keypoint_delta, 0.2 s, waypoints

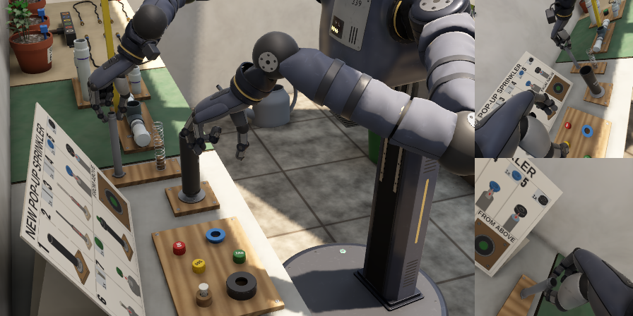R -279 599 1177, 0 100 0, -95 0 -31, 7, tips 15 31 124, 15 61 125, 6 44 73, -10 40 65, -21 39 59. L -35 539 925, 0 100 0, 94 -1 -34, 60, tips 15 -9 124, 24 -84 125, 6 -85 125, -10 -40 66, -21 -39 60. Base. Camera 1546, 0 52 86, 100 1 0

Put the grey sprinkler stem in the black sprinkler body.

R500487500495500498504500501t500502499i500498499m500500498r500500499l500500498 L500500500504500498496500501t500501500i500500500m500499500r500500500l501500500 B500500500
